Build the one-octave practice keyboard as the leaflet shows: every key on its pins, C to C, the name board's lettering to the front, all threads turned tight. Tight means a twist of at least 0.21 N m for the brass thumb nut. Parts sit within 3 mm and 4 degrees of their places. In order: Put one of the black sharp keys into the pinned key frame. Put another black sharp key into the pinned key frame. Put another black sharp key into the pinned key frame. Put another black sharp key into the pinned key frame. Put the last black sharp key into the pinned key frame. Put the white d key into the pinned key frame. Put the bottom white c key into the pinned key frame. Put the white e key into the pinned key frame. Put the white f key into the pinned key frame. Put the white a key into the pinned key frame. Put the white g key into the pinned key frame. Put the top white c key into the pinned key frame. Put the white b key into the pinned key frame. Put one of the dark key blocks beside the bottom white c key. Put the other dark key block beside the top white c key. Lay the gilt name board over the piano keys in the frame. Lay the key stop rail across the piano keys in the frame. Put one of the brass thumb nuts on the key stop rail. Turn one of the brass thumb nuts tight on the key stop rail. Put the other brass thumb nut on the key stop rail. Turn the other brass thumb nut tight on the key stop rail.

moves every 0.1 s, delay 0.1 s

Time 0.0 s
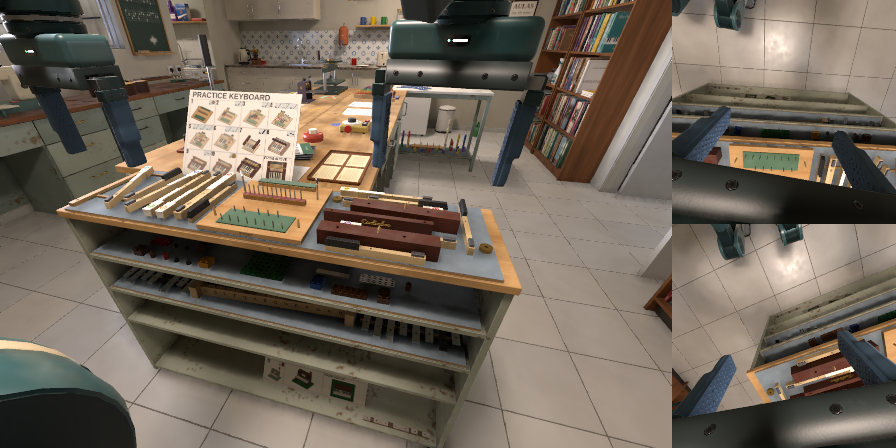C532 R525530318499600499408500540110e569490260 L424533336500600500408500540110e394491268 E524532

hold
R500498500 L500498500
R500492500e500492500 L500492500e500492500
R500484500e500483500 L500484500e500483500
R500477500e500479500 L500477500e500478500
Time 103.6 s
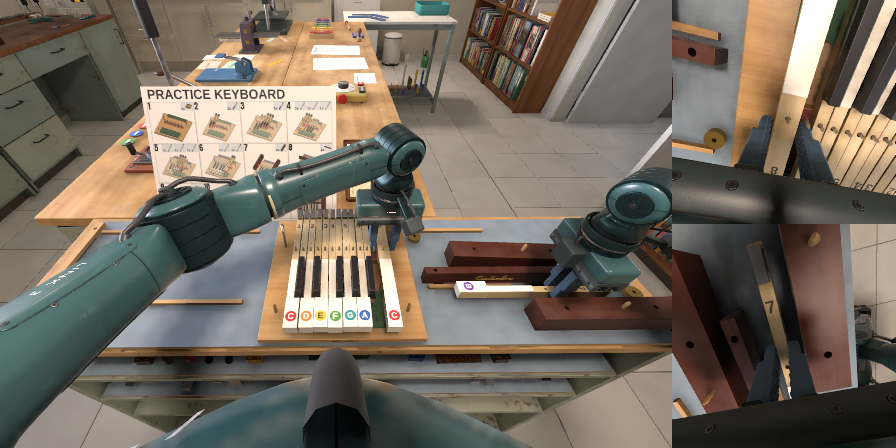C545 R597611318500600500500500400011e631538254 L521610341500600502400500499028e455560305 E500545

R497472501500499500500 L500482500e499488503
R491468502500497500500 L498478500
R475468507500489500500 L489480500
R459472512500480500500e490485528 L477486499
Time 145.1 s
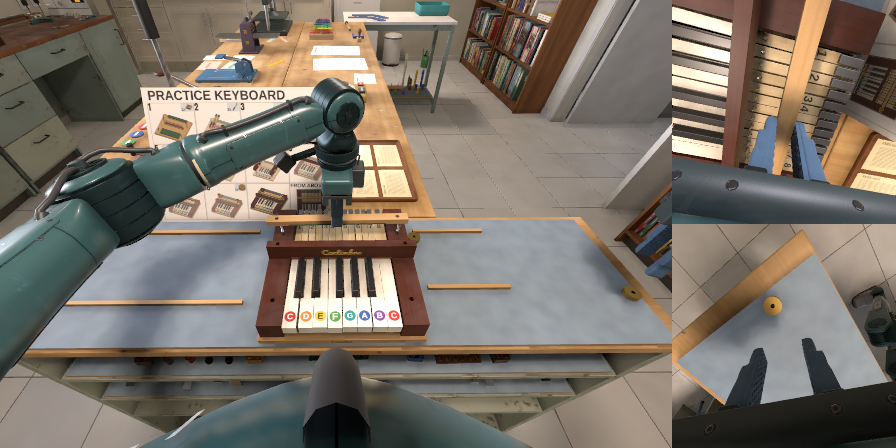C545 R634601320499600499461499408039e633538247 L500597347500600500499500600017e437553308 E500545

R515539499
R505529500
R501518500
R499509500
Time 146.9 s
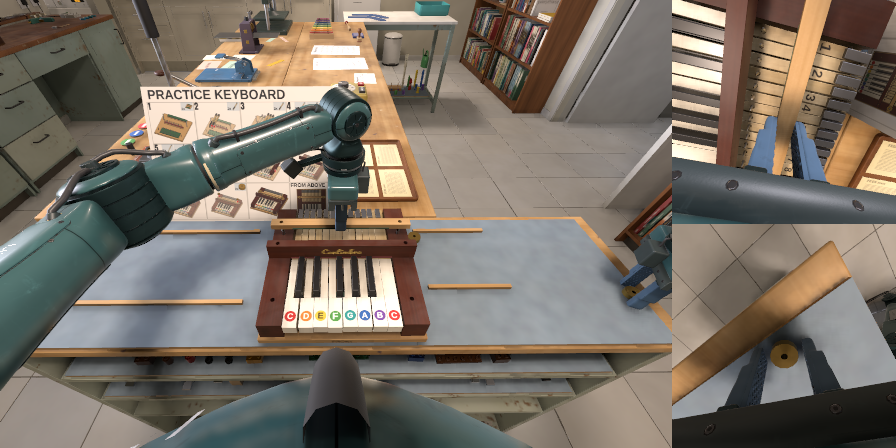C545 R638619320500600499460499408039e632539250 L501600347498600500499500600017e438553308 E500545

hold
hold
hold
hold
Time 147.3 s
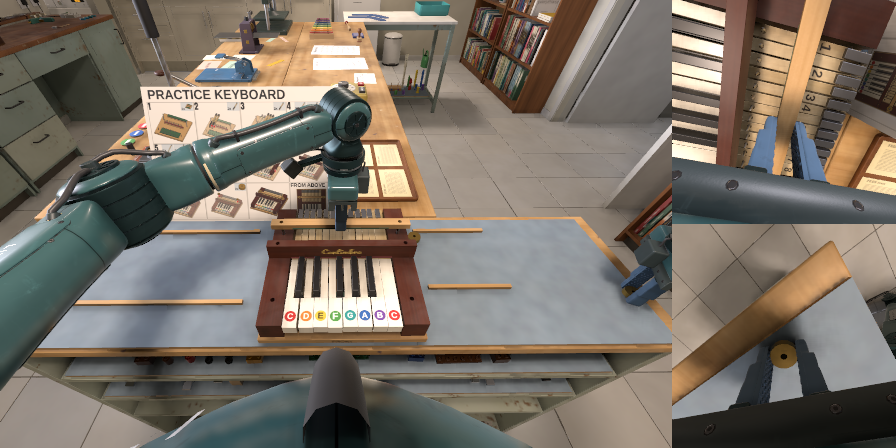C545 R638619320500600499460499408025e632539250 L501600347498600500499500600017e438553308 E500545

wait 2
L500503500
L500506500
L500509500
L500510500
L500509500
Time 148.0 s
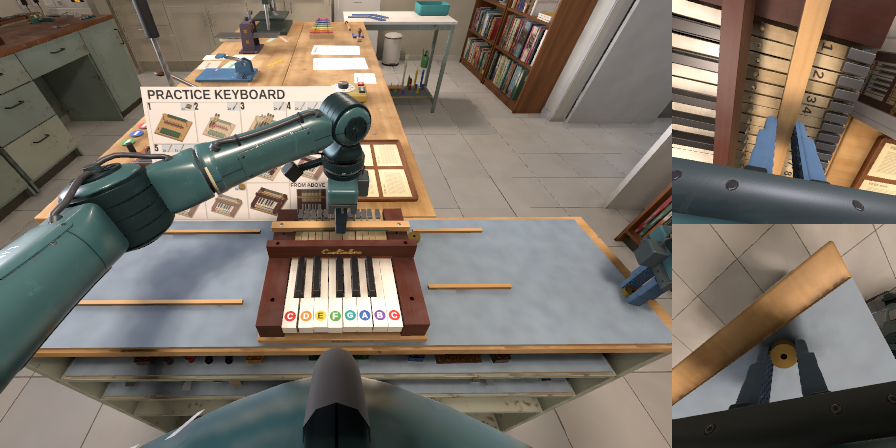C545 R638619320500600499460499408025e632539250 L501603347498600500499500600017e438555308 E500545

L501506500
hold
hold
L500500500
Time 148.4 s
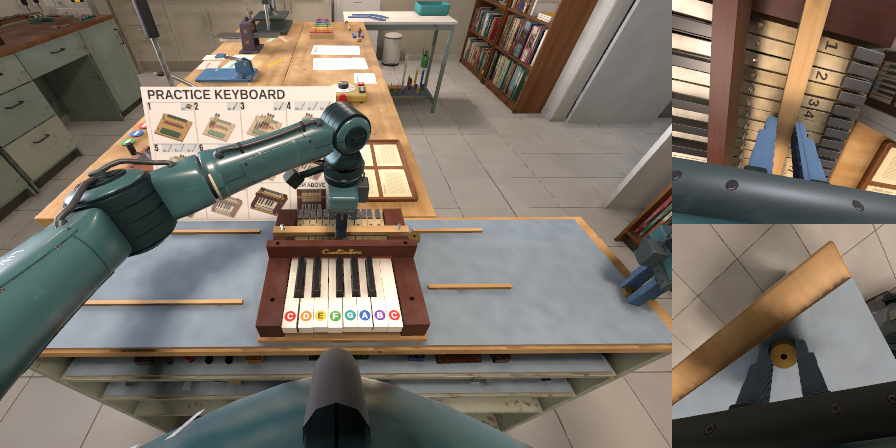C545 R638619320500600499460499408025e632539250 L501605347498600500499500600017e438556307 E500545

hold
R500498500 L499500500500500501510
R500493500
R499486500
R497474500
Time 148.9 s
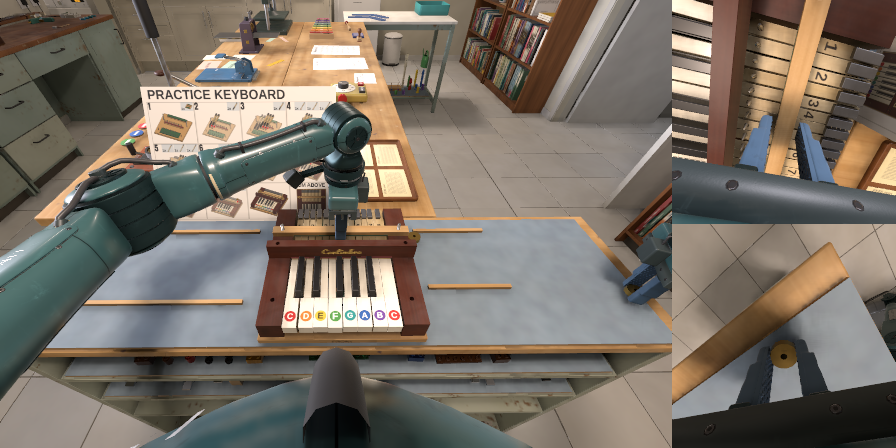C545 R638616320500600499460499408025e632539249 L500605347497600500499500600027e438556307 E500545

R492463501
R480457503 L500497500
R467457506 L500494500
R455467508 L501490500
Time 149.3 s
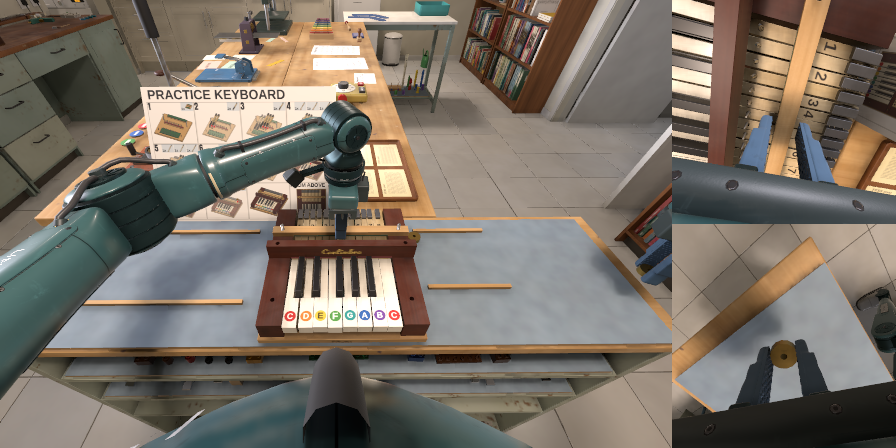C545 R629599321500600500460500408025e632537247 L500603347497600500499500600027e438555308 E500545

R447479509 L500487500
R442489509e494490521 L499480499
R440496509 L497473498
R441498509 L488467495
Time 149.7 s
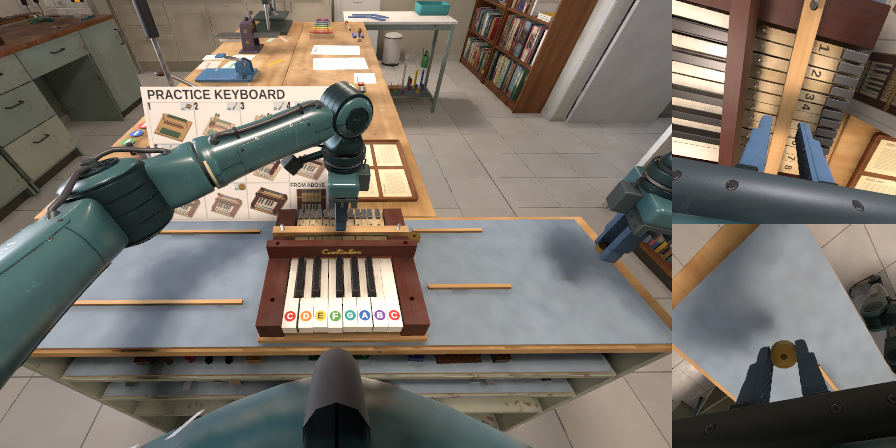C545 R604592325501600499460500408025e630533256 L500595346497600501499499600027e438551308 E500545

R441500509 L478465492500500499500e473477500
R441500509 L468470488e463471498
R440500510 L460478484e456477493
R441500510500501501500 L456487482e452484488
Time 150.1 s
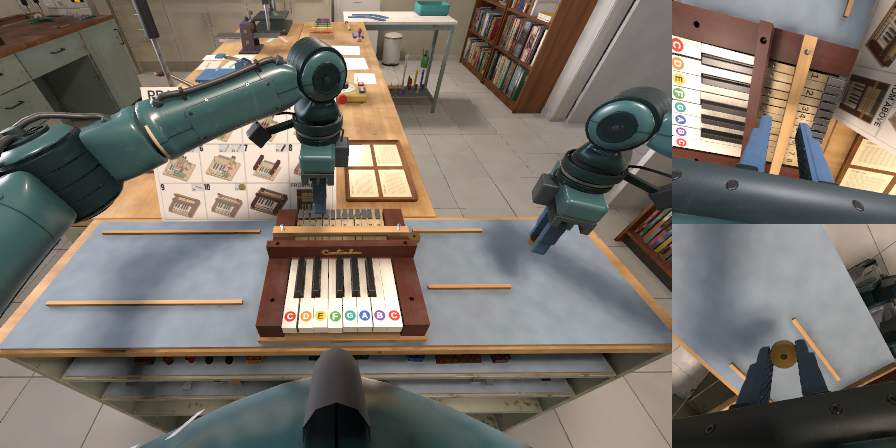C545 R578592330501600499460500408025e623530271 L487582341498600501499499600027e422541307 E500545

R441500509 L454493482e453487484
R441500509 L454498482e455494481
R441500510 L453500481e455499477
R442500510 L453501481499500499500
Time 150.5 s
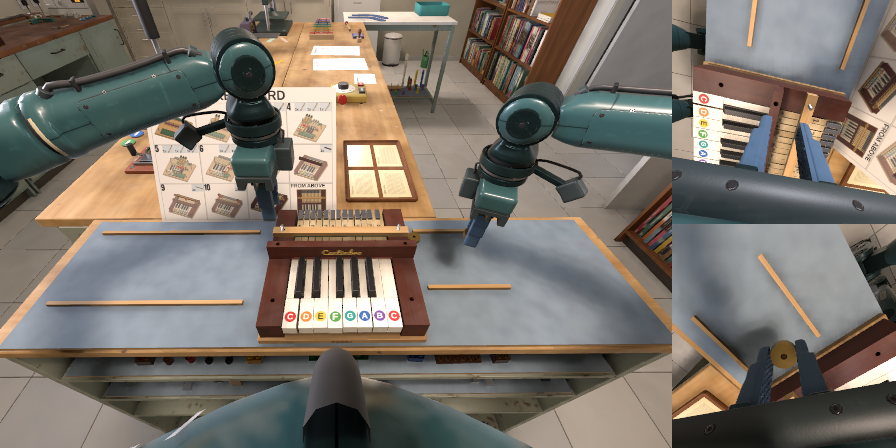C545 R552593334501600499459499409025e609527288 L466580333498600501499499600027e402538298 E500545

R441500510 L453500482
R441500509e455496530 L454501481
R441500509e452496527 L454501482
R441499510e451499523 L453501482500500500500
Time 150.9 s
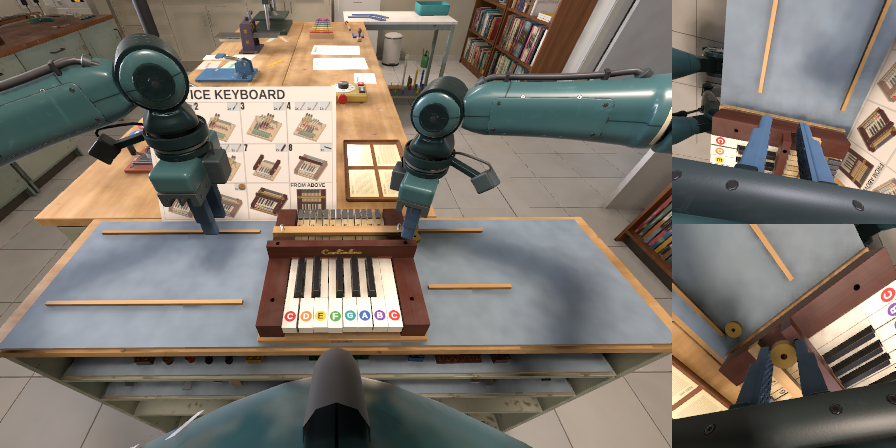C545 R525593338501600499459499409025e589526301 L446580325499600501499499600027e384539284 E500545

R441500510e448502520 L454500482
R441500510e445503516 L458501483
R441500510e444504511 L464501485
R441501510e442507507 L475501490
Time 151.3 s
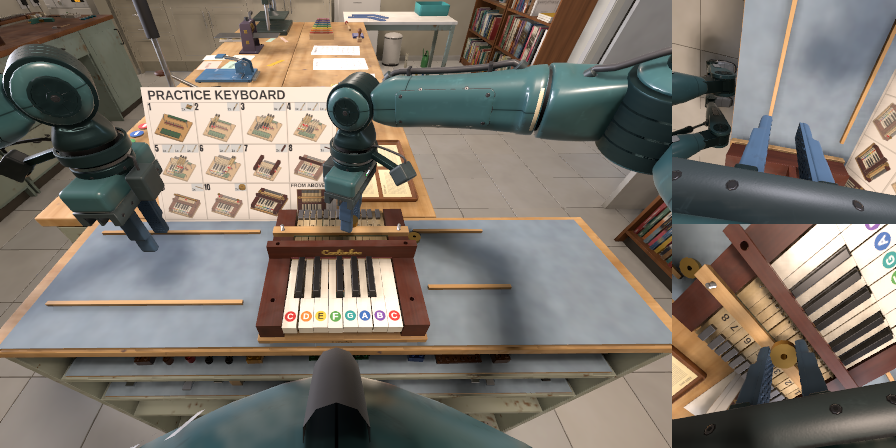C545 R499593342501600498459499409025e564527309 L428580317500600501499499600027e373540267 E500545

R443501510e442508502 L485501494
R449503509e444510498
R458505508e453510494
R473507506 L500500500
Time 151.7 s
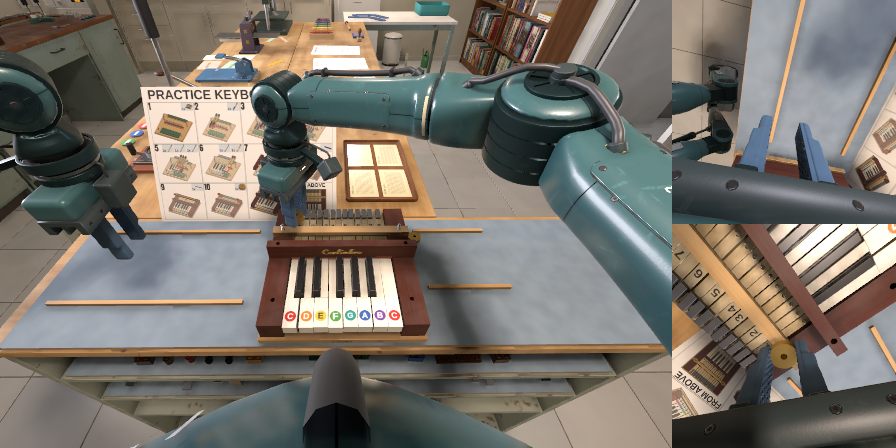C545 R476594345500600498459498409025e540531308 L424581315499600501499499600027e371540263 E500545

R487508503
R496505502
hold
hold
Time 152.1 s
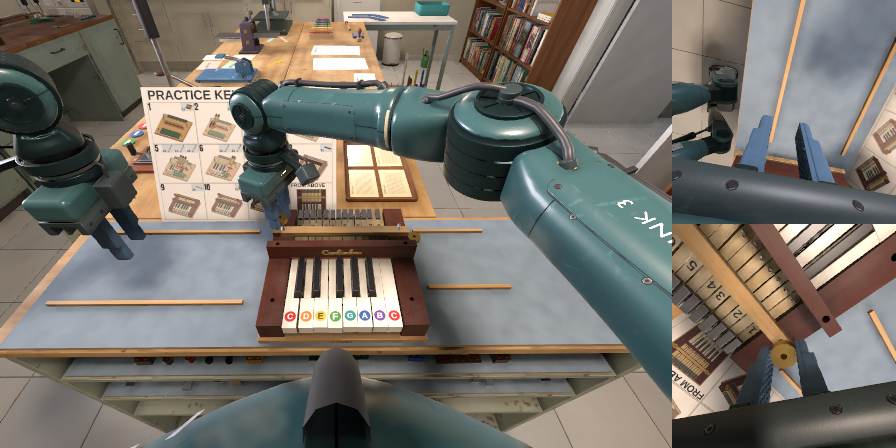C545 R472597346500600499459499409025e535533307 L424581315499600500499500600027e371540263 E500545

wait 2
R501503502
R501506503
R500508502
R500509501
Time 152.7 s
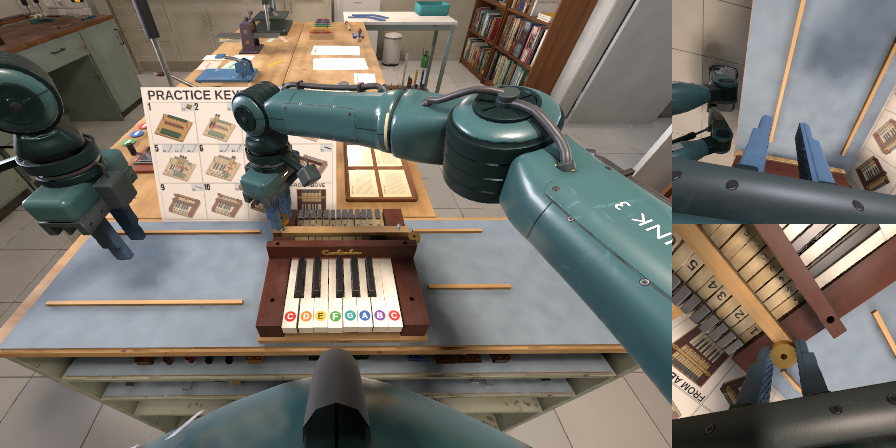C545 R472598347500600499459499409025e535535307 L424581315499600500499500600027e371540263 E500545

R500509500
R501508500
hold
R501502501
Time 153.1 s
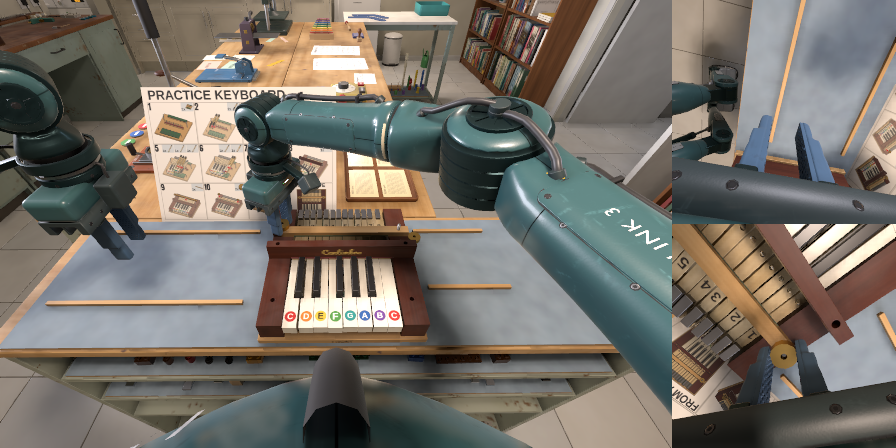C545 R472602347500600499459499409025e535536307 L424581315499600501499499600027e371540264 E500545

hold
hold
R501502501500500500510 L504499503500499500512
R501502501500500500508 L509498507500496500500
L517498512500488500500
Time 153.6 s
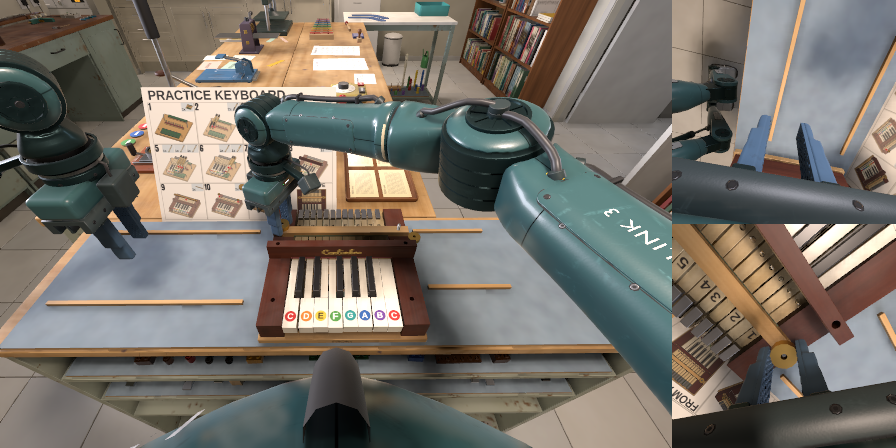C545 R473602347500600499459499409034e535537307 L425580317499600500496499600038e372540266 E500545

R500499500 L523499515500478500500
R500496500 L524500515500467500500
R500492500 L522500513500460500500
R500488500 L520500512500457500500
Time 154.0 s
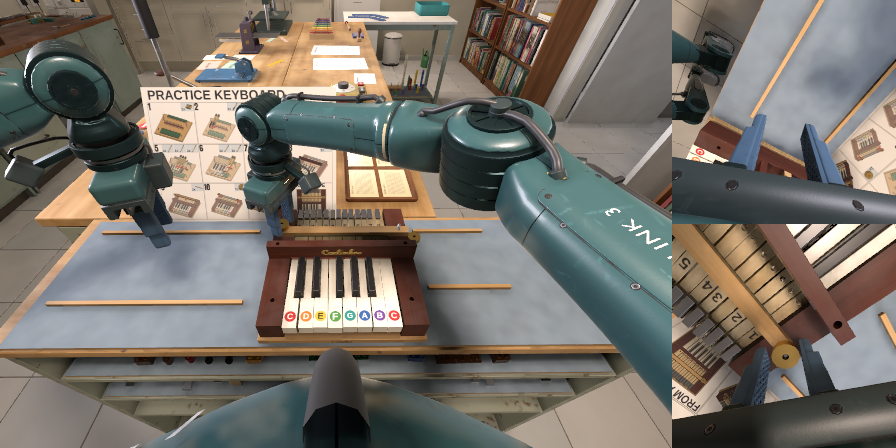C545 R473600347500600499459499409033e535536307 L435580323499600500452499588039e378540277 E500545

R501485500e500496501 L519500512501456500500e513496517
R509486501e509490502 L519500512501455499500
R519489502500498500503e519487504 L518499512500456499500
R532493504500492500500e533489505 L518500512500456500500
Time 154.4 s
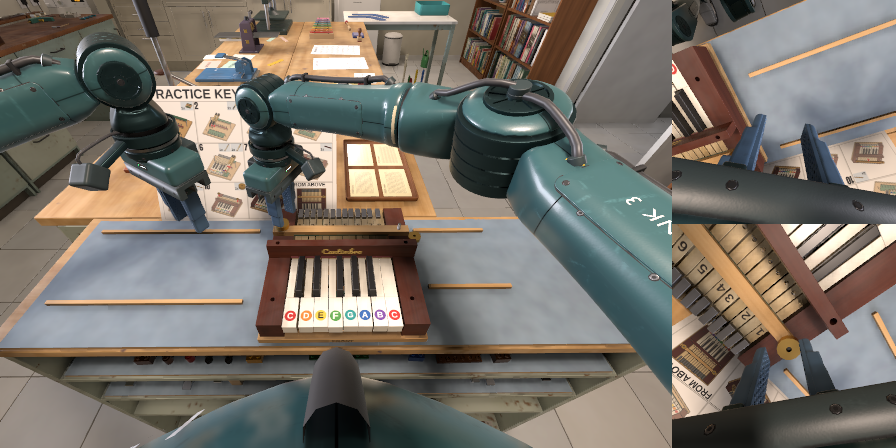C545 R477594347500600499461499408036e539531308 L444580329499600500408499538039e385538284 E500545

R543497505500486500500 L519501512500456500500
R551498506500479500500 L519500512500456500500
R554498506500473500500 L518500511500456500500
R556499506500471500500e548497497 L518501511501456500500
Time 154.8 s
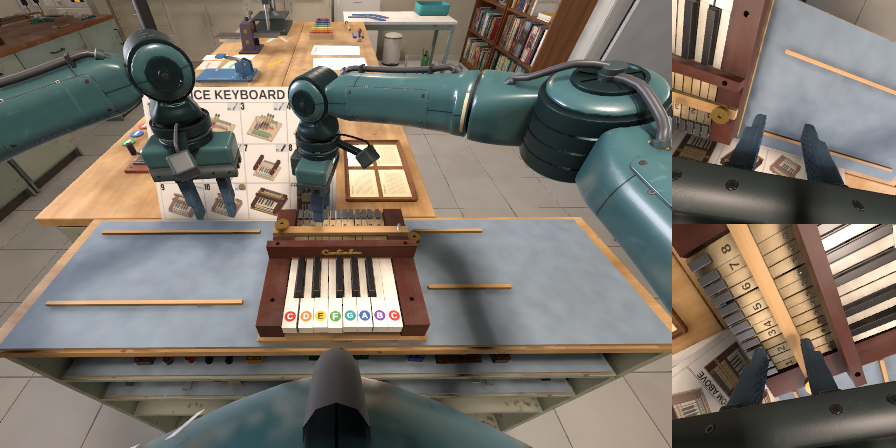C545 R498593350500600500491500400036e560530309 L452580334499600500404499472039e392538291 E500545

R556501506499471499500 L519502512501456499500
R556501506499471499500 L518503512500456499500
R555502506500471500500 L518504511500456500500
R554506507500472500500e537502488 L518505511501456500500
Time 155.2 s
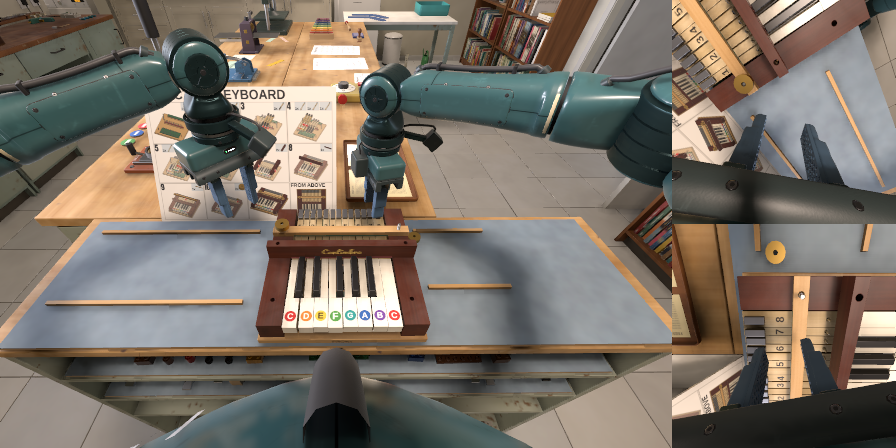C545 R523593353500600500534500406036e580530306 L460581339499600500443500418039e399539297 E500545

R552511506500475500500 L518507511501456500500
R541516505500483500500 L518510512500456500500e517501510
R530521503500490499500 L518514512500457499500
R515519502 L516521511501465500500
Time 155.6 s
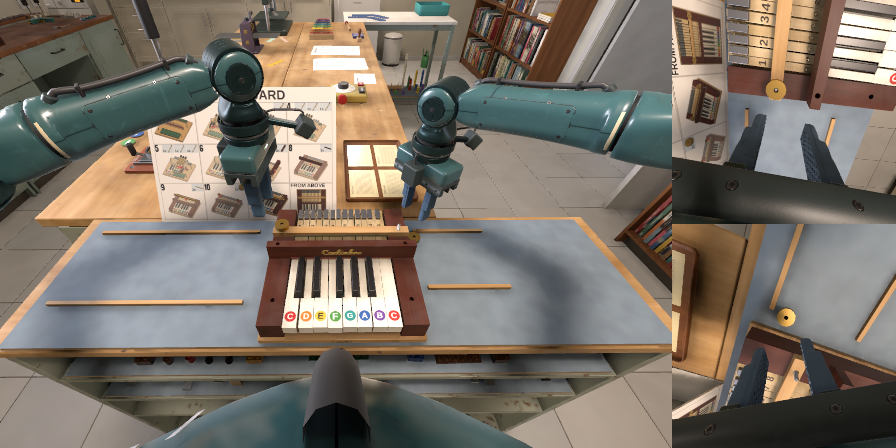C545 R541601355500600500559500419036e592534301 L468586344499600500506500400039e407540301 E500545

R505514501 L513527508501475500500
R501507501500500500500 L507523504500487500500
L502516501
L500507501
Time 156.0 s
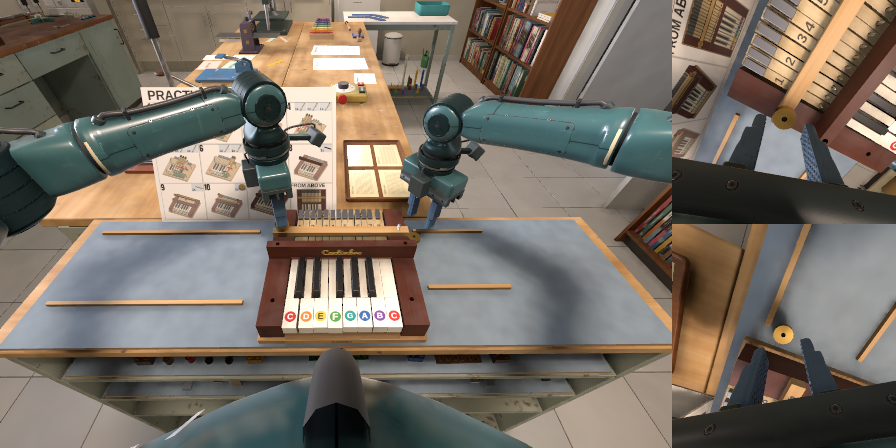C545 R543605355500600499560499420036e592536301 L472596346499600500530501405039e411545303 E500545

L500502500
hold
hold
R499502499 L500503499
R499504498 L500506499500500499500
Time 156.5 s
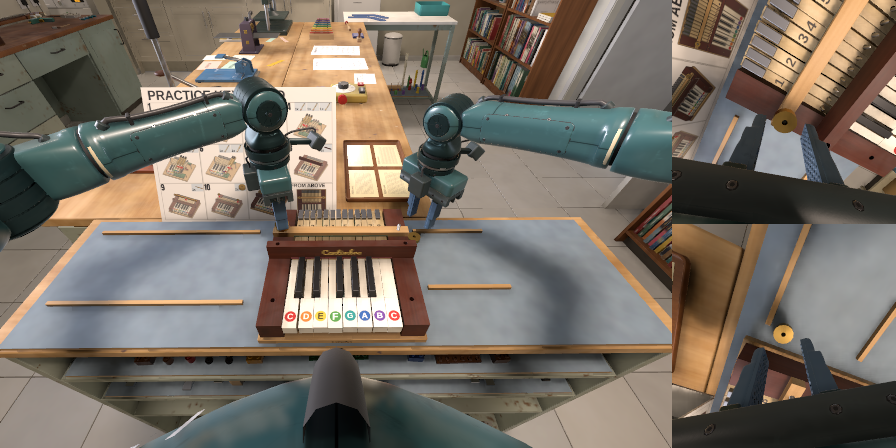C545 R543604355500600500560499420036e592536301 L472596347499600501529501404039e411546303 E500545

L500508499
R500502499 L500508500
R500506500 L500509500
R500512500 L500509500
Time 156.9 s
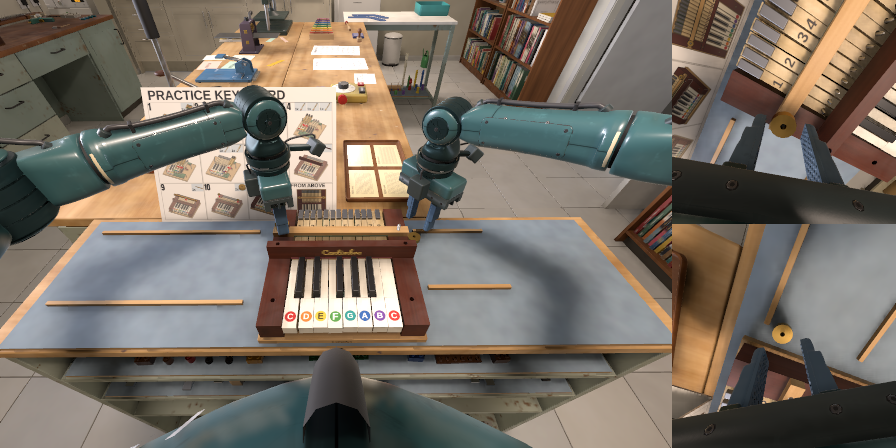C545 R542606355500600500560499420036e592537301 L472600346500600500529500404039e411547302 E500545

R500516500
R500517500 L500501500500500500461
R500518500
R500518500
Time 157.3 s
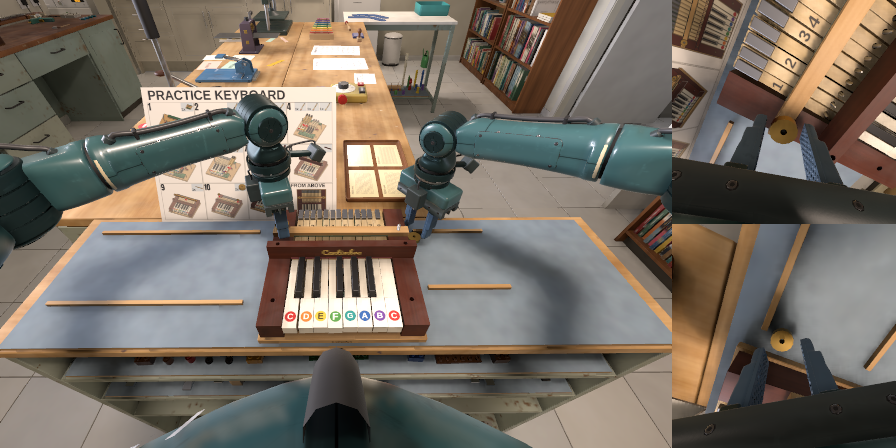C545 R543613355500600499560499420036e591541302 L472602346500600500529500404029e411548302 E500545

R500517500
R500513500 L501500500
R500508500e498500501
R500502500500500500464
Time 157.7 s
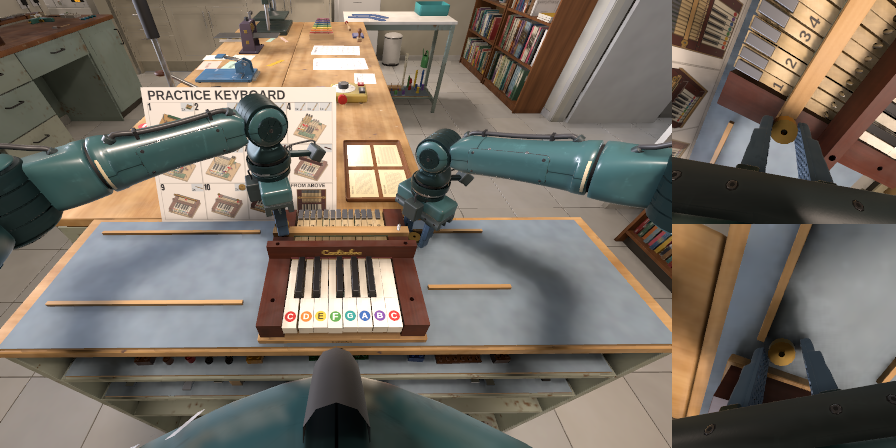C545 R543620355500600499560499420036e591543302 L472602346500600500529500404025e411548302 E500545

R500499501
R499500501
hold
hold
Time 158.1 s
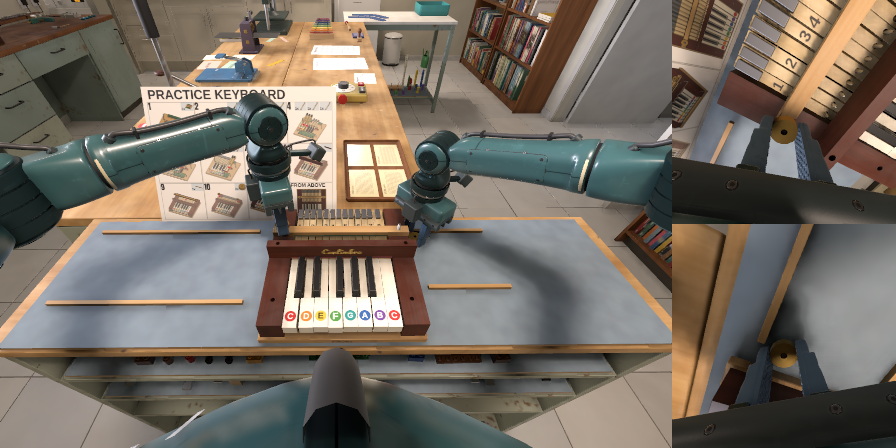C545 R542619355500600499560499420025e590543302 L472601346500600500529500404025e411548302 E500545

hold
R500495500
R500489500
R501482500
R501476500
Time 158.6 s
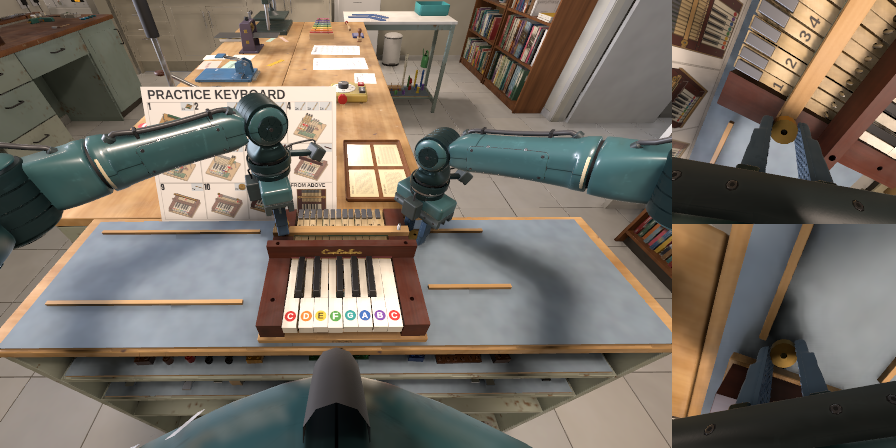C545 R542616355501600499560499420025e591541302 L472601346500600500529500404025e411548302 E500545

R500469500
R499466500500498500500
R498469499500485500500
R496475497499470500500e500488499
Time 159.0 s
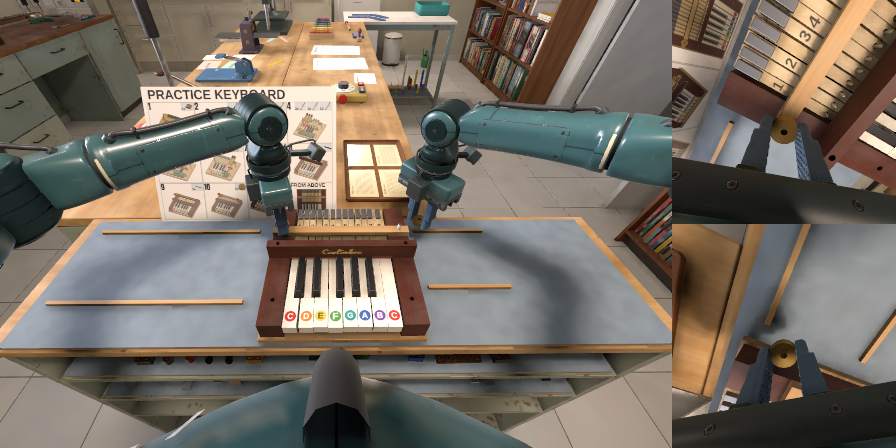C545 R542603355500600500563500422025e592535301 L472601346500600500529500404025e411548302 E500545

R494484496499461500500e498489500
R491491495500457500500
R491495494500457500500
R491497494500460500500
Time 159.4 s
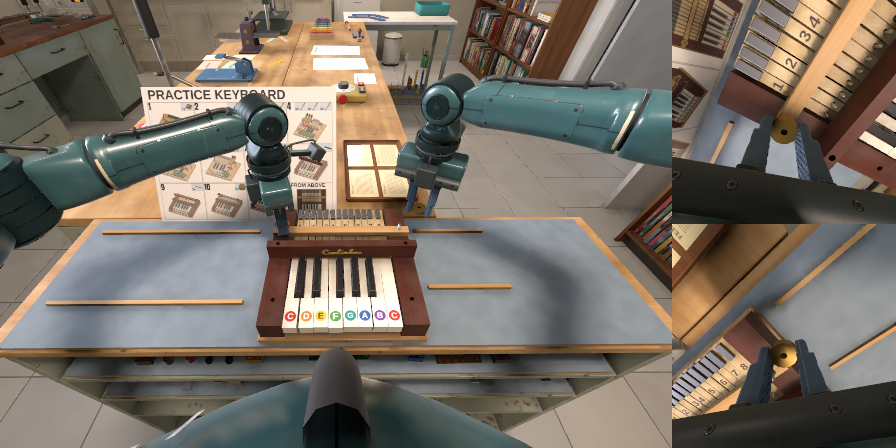C545 R539596353500600499596499472025e592532301 L472602346500600500529500404025e411548302 E500545

R492499495500470500500
R494500496500478500500
R495500496500478500500e498498501
R494500496500474500500e498499501
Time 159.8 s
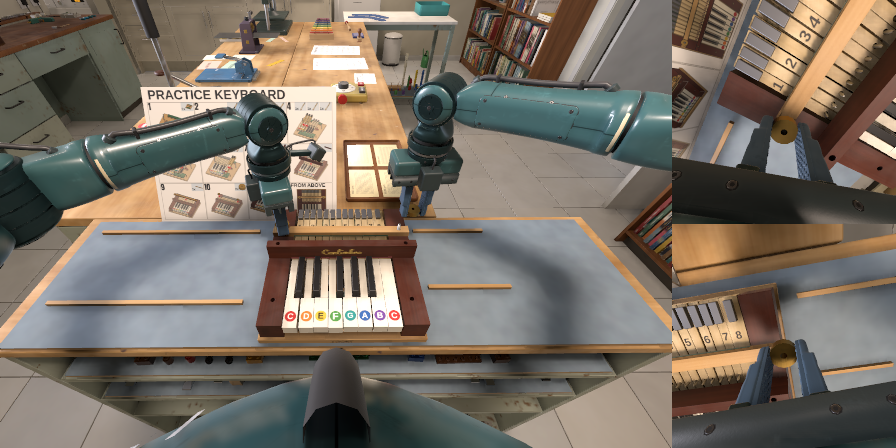C545 R536596351501600499599499516025e591533302 L472602346500600500529500404025e411548302 E500545

R491500495500467500500e498501501
R490501493500464500500e496499502
R490502493499474500500
R492502495499486501500
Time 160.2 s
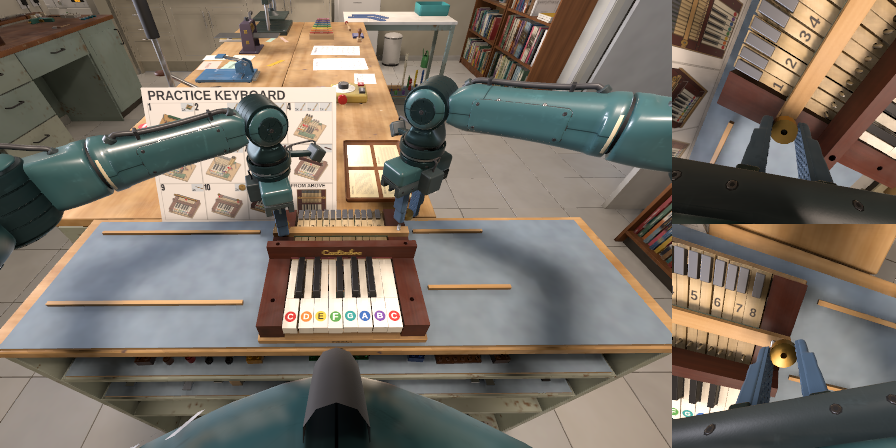C545 R532596348501600500580499560025e589533302 L472601346500600500529500404025e411548302 E500545

R496501497500494501500
hold
R500500500500500500500
hold
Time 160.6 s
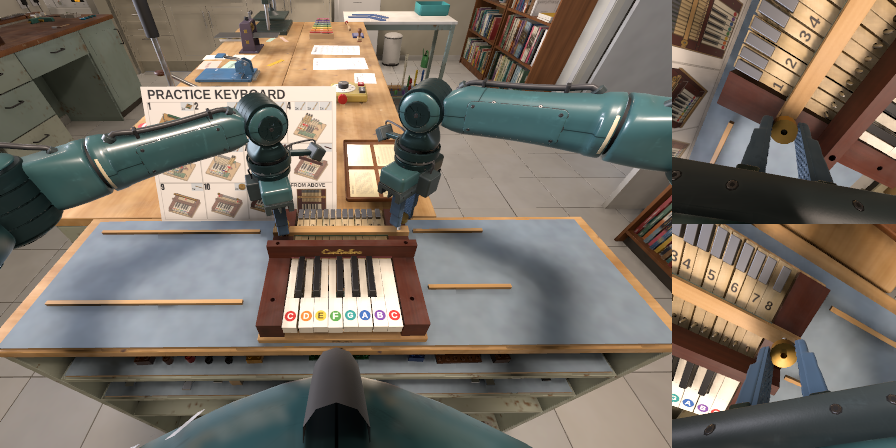C545 R530596347500600499574500567025e589533302 L472601346500600500529500404025e411548302 E500545

hold
R500502500
R500505500501500499500
R500508500
R500510500
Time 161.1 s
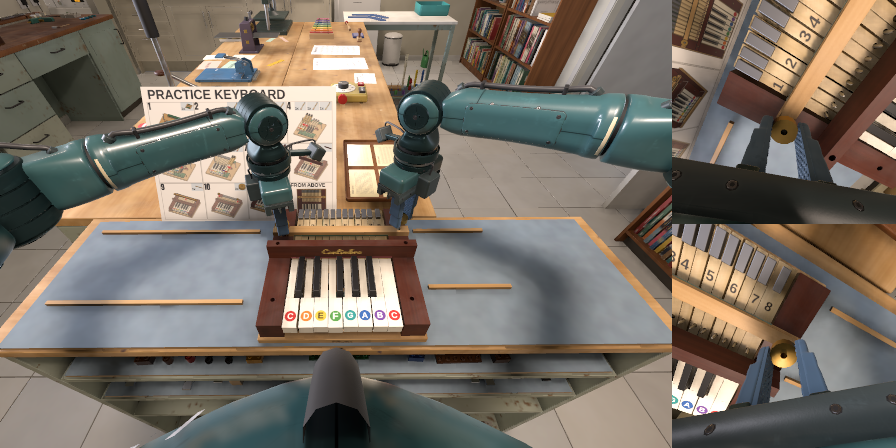C545 R530598347501600500574499567025e589534303 L472601346500600500529500404025e411548302 E500545

R501509500
R501507500
R500504500
hold
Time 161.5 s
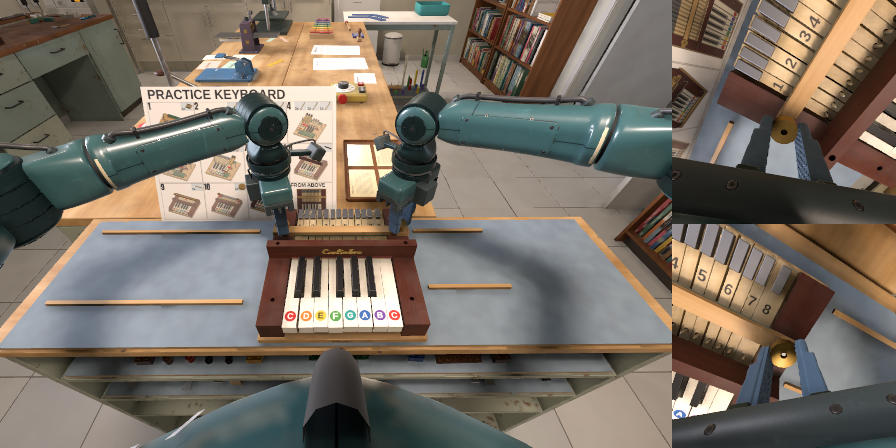C545 R530601347501600500574499567025e589535303 L472601346500600500529500404025e411548302 E500545

hold
L501501500
R500502501500504500500 L501501500501504500500e499496500
R500502501500524500500 L501501500501524500500e499496500
R500502501500546501500 L501501500500546500500
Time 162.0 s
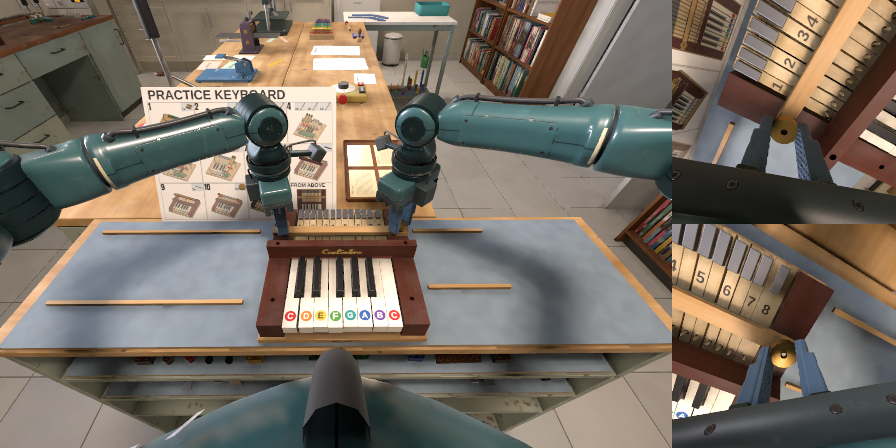C544 R530601347501600500584499555025e589535303 L472602346500600501514501401025e411547302 E500545

R499502501500557501500e500500500 L501501501500557500500
R499502501500558500500 L502501501501559500500
R499502501500559500500e499497500 L502501501501559500500
R499502501500559501500 L502501500500559499500e501497501
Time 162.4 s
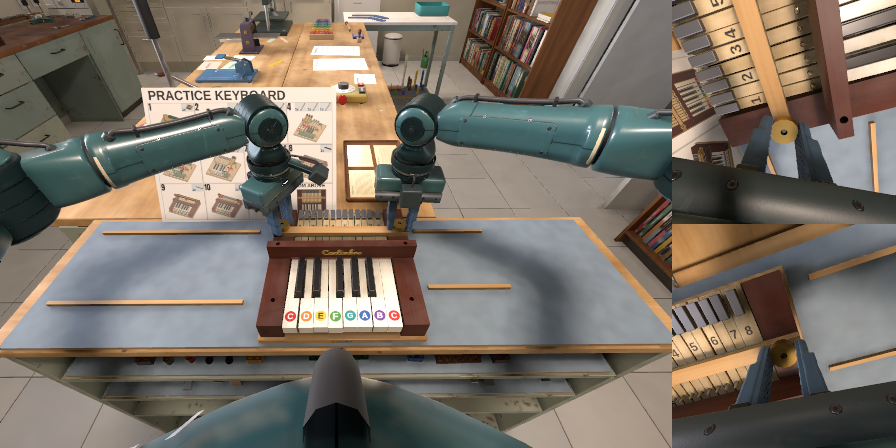C544 R530601347501600499596499471025e589535303 L472602347500600501434500425025e411547303 E500545

R500502501500558501500 L502501500500559499500
R500502502500559501500 L503501500500558499500
R500502502500559501500e500498500 L503501500500558499500e501498501
R500502502500559501500 L503501500500559499500
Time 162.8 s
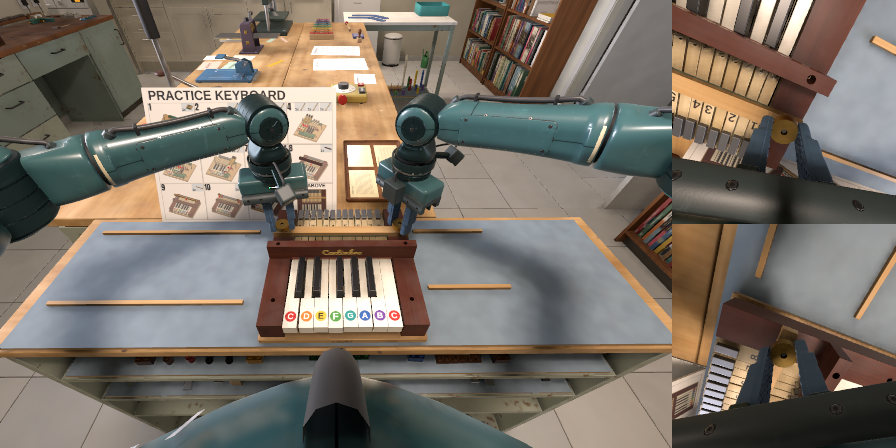C544 R530601347500600499538499408025e589534303 L472602347500600500400500504025e411545303 E500545

R500502502500559500500 L503501499500559499500
R500502502501559500500e500497500 L503501499500559499500e501498501
R501502502501559501500 L503501499500559499500
R501502502500559501500 L503501499500560499500
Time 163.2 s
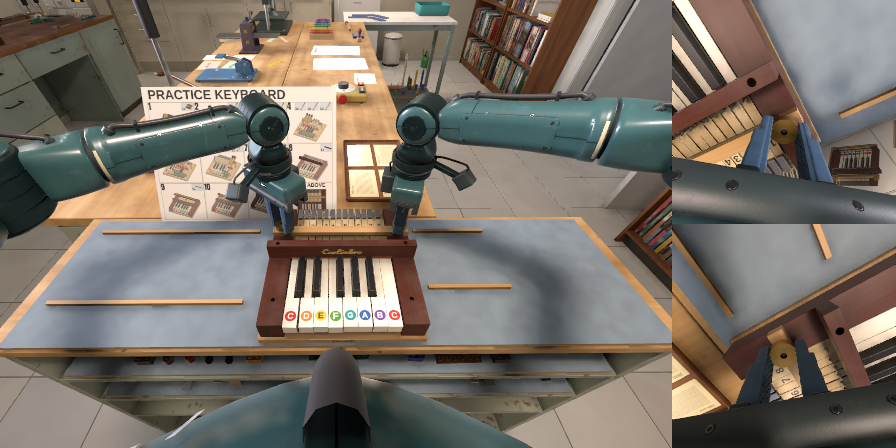C544 R530601348499600500453499412025e589533303 L472602347500600500439500580025e411545303 E500545

R501502501500559500500e500496500 L503501498500560499500e500499501
R501502501500559500500 L502501498500559499500
R501502501500559501500 L502501498500559499500
R501502501501559501500e500496500 L502501498500559499500e500498501
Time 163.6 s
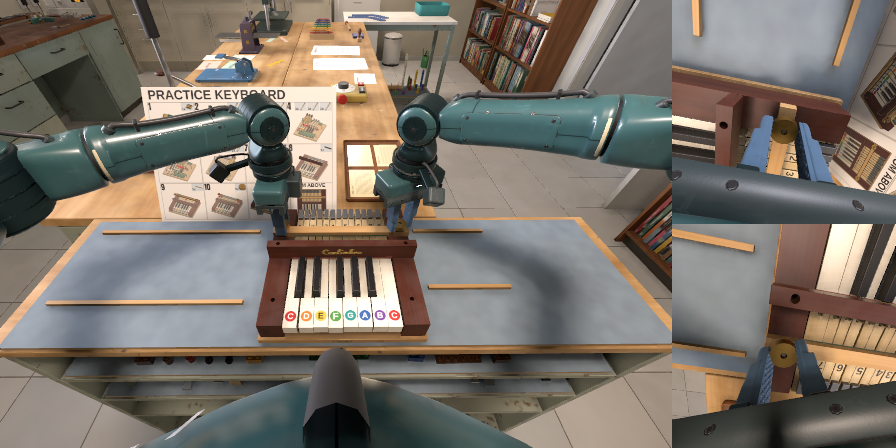C545 R530601348500600500402500482025e589532303 L472602346499600500524500597025e411544303 E500545

R501502501500559500500 L502501498500559499500
R501502500500558500500 L501501498500559500500
R501502500501558501500e499495500 L501501498500559500500
R501502500501559501500 L501501498500559499500
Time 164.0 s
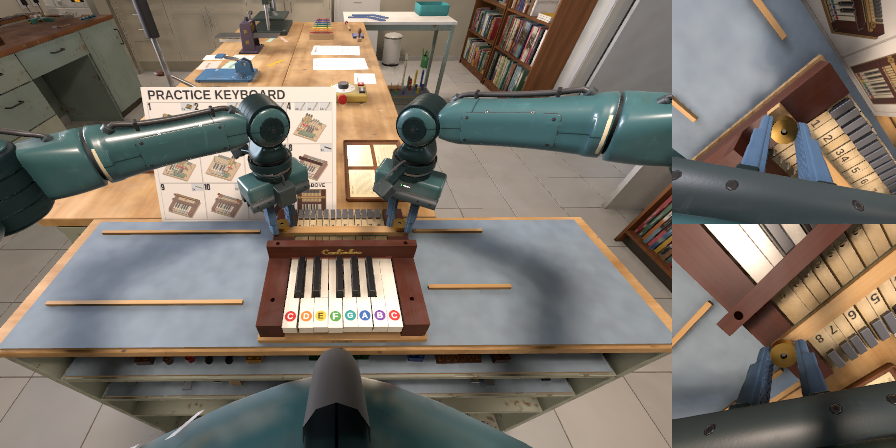C545 R530601348500600501423500564025e588529303 L472602346499600501590501543025e411544303 E500545

R501502500500559500500 L501501499500559500500e498497499
R501502500500559500500 L500501499500559500500
R501502500501559501500e499496500 L500502499500559500500
R500502500500555500500 L500501499500555500500
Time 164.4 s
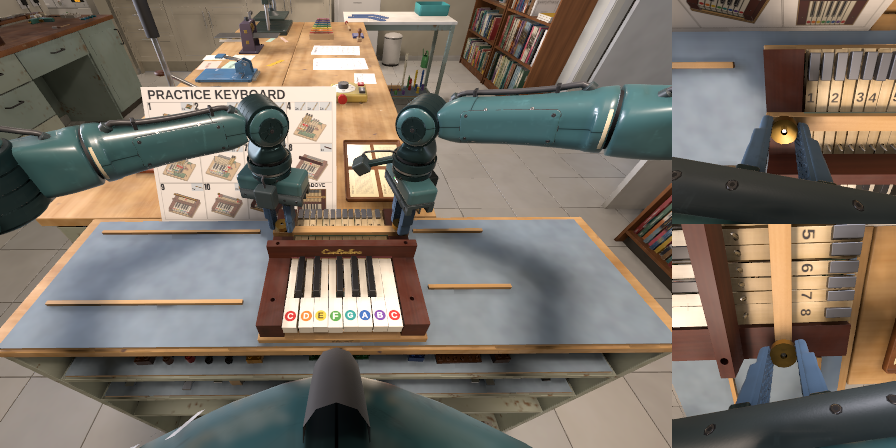C545 R530601347501600500502500600025e587528303 L472602346499600501590501456025e411543303 E500545

R500502500500534500500 L501501499499534500500
hold
hold
L501501499500501500500
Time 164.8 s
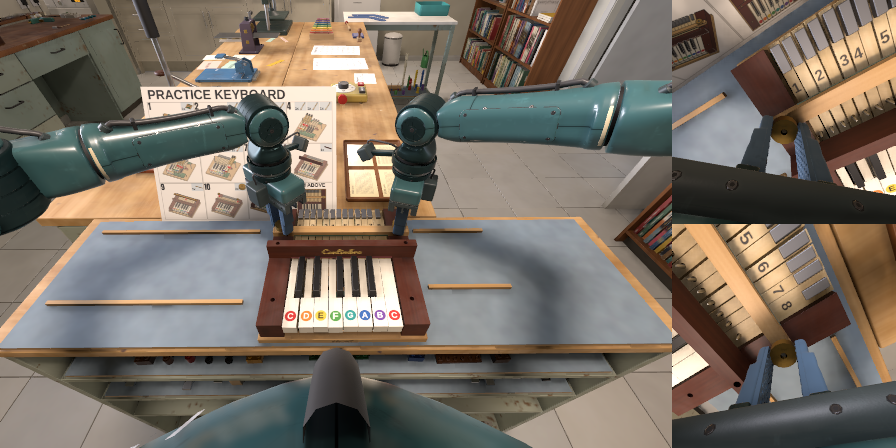C545 R530601347501600500531500595025e587527303 L472602346499600501573501432025e411543303 E500545

hold
hold
R500502500500500500515 L501501499500500500515
R500502500500496500500 L501501499500495500500
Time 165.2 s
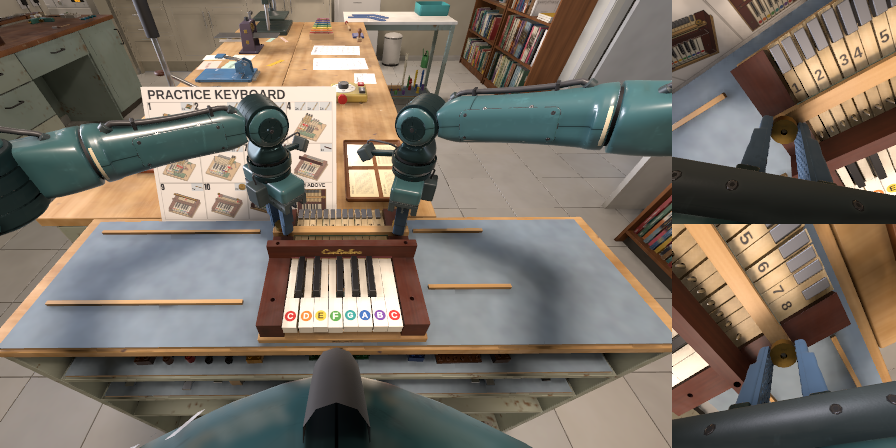C545 R530601347501600500531500595025e587527303 L472602346499600501573501432028e411543303 E500545

R500502501500475500500 L500501500499475500500e500497500
R500501501500453500500e501502500 L500501500499453500500
R501500501500444500500 L500500500500444500500
R500500501501443500500 L500500499500442500500
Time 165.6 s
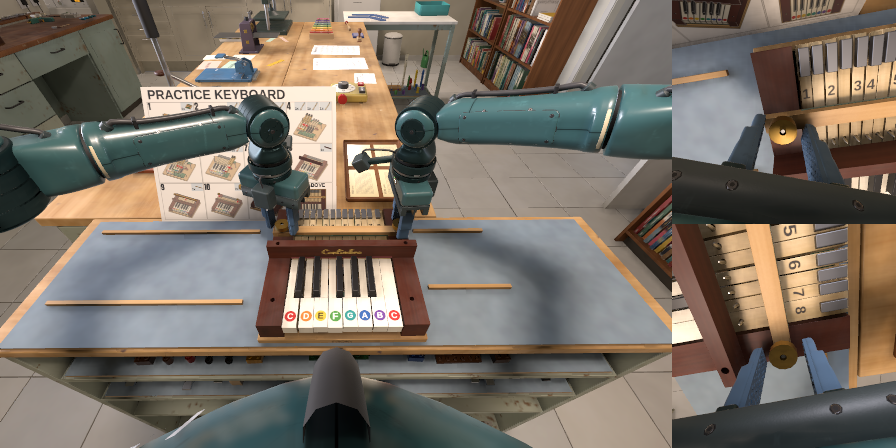C545 R530602348501600500473500596040e587529303 L472602346500600500599501484040e411543303 E500545

R500500500500442500500e503504499 L500500500500442500500
R500500500500442500500 L501500500500442500500
R500500501500442500500e501503500 L501500500499442500500
R499500500500442499500 L501500500499442500500
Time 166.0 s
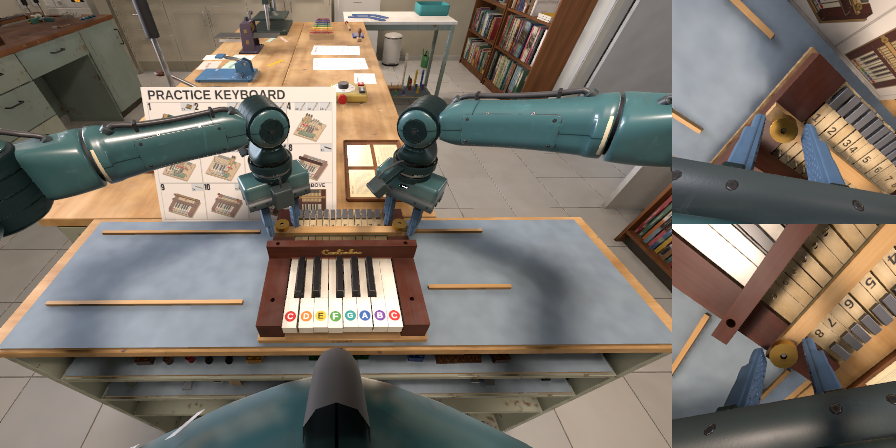C545 R530602348500600501408499540040e588531303 L472602346500600500575500567040e411544303 E500545

R499500500500443499500e500502500 L500500501500443500500e500499500
R499500500500442500500 L500500501500442500500
R500500500500442500500e502502499 L500499500499442500500
R500500499500443500500 L500500500499443500500
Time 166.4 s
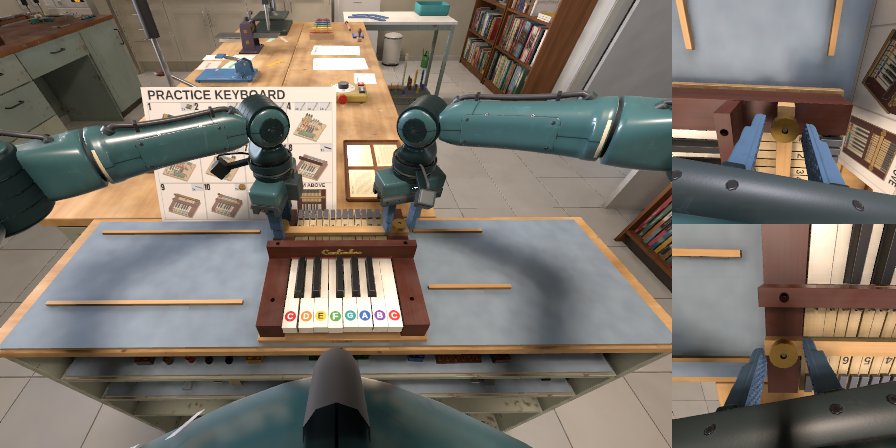C545 R530602348499600500411499455040e589532303 L472602346500600500496500600040e411544303 E500545

R500500500500442500500 L500500501500442500500e500500500
R500500500500442499500 L500500500500442500500
R500500500500443499500e498501501 L500500500499443500500
R499501499500443500500 L500500500499443500500
